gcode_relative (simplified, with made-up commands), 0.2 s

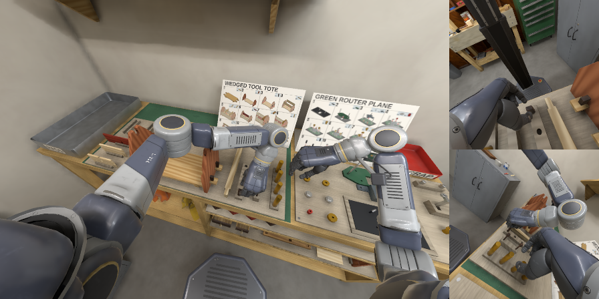R 424 -197 173, 0 18 -98, 4 98 18, 11, tips 15 29 124, 15 66 125, 7 43 74, -10 40 66, -21 39 59. L 387 -15 92, 10 27 -96, 100 -4 9, 11, tips 15 -29 124, 15 -66 126, 7 -44 74, -10 -40 66, -21 -39 59. Base. Head 9 49. Camera 111 10 625, 65 10 -75, 15 -99 0

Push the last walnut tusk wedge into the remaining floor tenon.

T1 G91 G1 X0.0 Y0.0 Z0.0 A0.0 B0.0 C0.0 S11.2
T2 G91 G1 X-0.1 Y-0.6 Z-13.2 A0.0 B0.0 C0.0 S11.5
